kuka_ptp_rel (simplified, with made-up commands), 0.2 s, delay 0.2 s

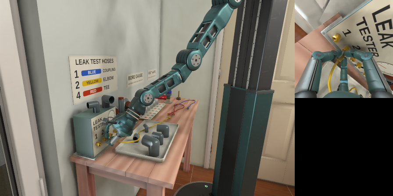R joints -13 30 34 7 -25 96, 629 51 864, 53 -48 -70, -32 -88 36, 10, tips 0 -15 150, 10 6 149, -12 7 148. Torso joints 838. Base. Camera 650 741 1211, -26 -94 -24, -96 26 1

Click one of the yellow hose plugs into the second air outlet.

PTP_REL {A1 -0.25, A2 -0.37, A3 0.76, A4 -0.70, A5 -0.32, A6 0.80}
GRIP(10.3)
